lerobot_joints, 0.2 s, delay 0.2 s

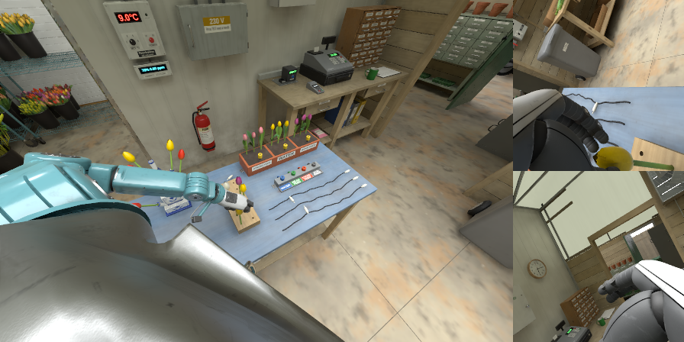R joints 95 50 -38 126 -127 79 -61, 435 -153 854, 57 79 -22, 81 -51 27, 96, tips 15 -12 123, 21 106 124, 4 106 125. L joints -4 70 -39 120 37 -28 -10, 316 285 182, 23 14 -96, -53 85 0, 29, tips 15 -26 124, 21 -70 125, 4 -71 125. Torso joints 522. Base. Head 34 49. Camera 83 44 777, 55 37 -75, 56 -83 0
{"right_j1.pos": 95.4, "right_j2.pos": 50.2, "right_j3.pos": -37.7, "right_j4.pos": 126.0, "right_j5.pos": -126.6, "right_j6.pos": 78.5, "right_j7.pos": -61.4, "right_grip.pos": 100, "right_thumb_x.pos": 15.0, "right_thumb_y.pos": -12.0, "right_thumb_z.pos": 123.1, "right_index_x.pos": 21.2, "right_index_y.pos": 105.6, "right_index_z.pos": 124.3, "right_middle_x.pos": 4.0, "right_middle_y.pos": 106.3, "right_middle_z.pos": 125.3, "left_j1.pos": -3.6, "left_j2.pos": 69.7, "left_j3.pos": -39.0, "left_j4.pos": 120.0, "left_j5.pos": 36.8, "left_j6.pos": -27.6, "left_j7.pos": -10.0, "left_grip.pos": 31, "left_thumb_x.pos": 15.1, "left_thumb_y.pos": -26.0, "left_thumb_z.pos": 124.0, "left_index_x.pos": 21.2, "left_index_y.pos": -70.1, "left_index_z.pos": 125.3, "left_middle_x.pos": 4.0, "left_middle_y.pos": -70.6, "left_middle_z.pos": 125.4, "t1.pos": 522.5, "forward.pos": 0.0, "left.pos": 0.0, "turn_left.pos": 0.0, "pan.pos": 34.3, "tilt.pos": 48.6}

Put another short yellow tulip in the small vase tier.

{"right_j1.pos": 95.4, "right_j2.pos": 50.2, "right_j3.pos": -37.7, "right_j4.pos": 126.1, "right_j5.pos": -126.6, "right_j6.pos": 78.5, "right_j7.pos": -61.3, "right_grip.pos": 100, "right_thumb_x.pos": 15.0, "right_thumb_y.pos": -12.0, "right_thumb_z.pos": 123.1, "right_index_x.pos": 21.2, "right_index_y.pos": 105.6, "right_index_z.pos": 124.3, "right_middle_x.pos": 4.0, "right_middle_y.pos": 106.3, "right_middle_z.pos": 125.3, "left_j1.pos": -3.5, "left_j2.pos": 67.8, "left_j3.pos": -40.1, "left_j4.pos": 117.5, "left_j5.pos": 36.1, "left_j6.pos": -26.6, "left_j7.pos": -11.3, "left_grip.pos": 31, "left_thumb_x.pos": 15.1, "left_thumb_y.pos": -25.1, "left_thumb_z.pos": 124.4, "left_index_x.pos": 21.3, "left_index_y.pos": -69.6, "left_index_z.pos": 125.3, "left_middle_x.pos": 4.0, "left_middle_y.pos": -69.3, "left_middle_z.pos": 125.4, "t1.pos": 522.5, "forward.pos": 0.0, "left.pos": -0.2, "turn_left.pos": 0.0, "pan.pos": 34.3, "tilt.pos": 48.6}
